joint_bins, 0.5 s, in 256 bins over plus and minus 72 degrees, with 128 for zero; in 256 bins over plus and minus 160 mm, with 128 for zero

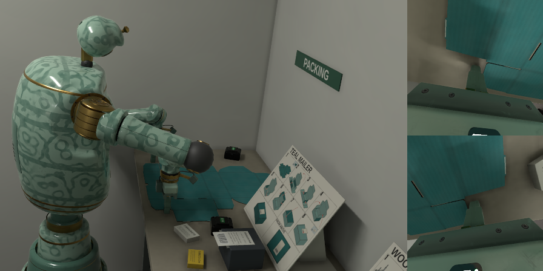R joints 85 29 -114 117 88 -81 127, 344 -100 12, 0 2 -100, -15 -99 -1, 0. L joints 17 44 -17 109 91 -126 63, 399 345 12, 0 0 -100, -13 -99 0, 0. Torso joints 328. Base. Camera -111 -1577 869, 34 88 -34, 94 -32 10

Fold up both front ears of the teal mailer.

129 124 129 127 130 127 130 0 130 128 125 132 131 125 134 0 128 128 128 128
